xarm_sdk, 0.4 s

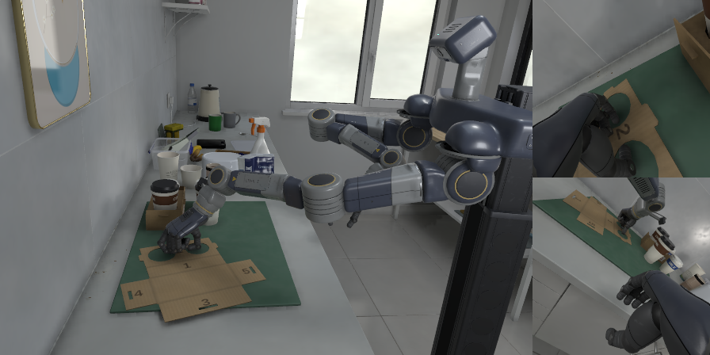R 297 -50 61, 17 4 -99, 96 23 17, 47, tips 15 16 124, 21 78 125, 4 77 125, -12 78 122, -27 80 109. L 736 126 4, 1 0 -100, -86 -52 -1, 22, tips 16 -21 107, 17 -72 107, 6 -44 74, -10 -40 66, -22 -39 59. Base. Camera 437 1084 584, 8 -94 -33, -99 -10 6
right.set_servo_cartesian([296.5, -50.0, 61.2, 170.3, 0.1, 103.2])
right.set_gripper_position(413)
right.move_thumb(14.7, 15.8, 124.2)
right.move_index(21.0, 77.7, 125.4)
right.move_middle(4.1, 77.1, 124.9)
right.move_ring(-12.4, 78.2, 121.8)
right.move_little(-27.4, 80.3, 109.3)
left.set_servo_cartesian([735.6, 126.3, 3.8, -179.5, -0.2, -59.0])
left.set_gripper_position(194)
left.move_thumb(16.3, -21.0, 106.5)
left.move_index(16.7, -72.3, 107.4)
left.move_middle(6.3, -43.5, 74.1)
left.move_ring(-10.0, -40.0, 66.3)
left.move_little(-21.7, -38.6, 59.3)
base.move(0.0, 0.0, 0.0)

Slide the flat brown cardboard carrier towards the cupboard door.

right.set_servo_cartesian([296.8, -50.0, 61.1, 170.3, 0.1, 103.2])
right.set_gripper_position(412)
right.move_thumb(14.5, 15.7, 124.4)
right.move_index(20.9, 77.5, 126.2)
right.move_middle(4.1, 77.3, 124.9)
right.move_ring(-12.5, 77.9, 121.7)
right.move_little(-27.2, 80.4, 109.1)
left.set_servo_cartesian([735.1, 127.3, 0.9, -179.3, 0.2, -59.0])
left.set_gripper_position(132)
left.move_thumb(17.3, -25.5, 106.5)
left.move_index(16.7, -68.3, 108.4)
left.move_middle(6.2, -43.5, 73.6)
left.move_ring(-10.0, -40.2, 65.6)
left.move_little(-21.5, -38.5, 59.3)
base.move(0.0, 0.1, 0.0)
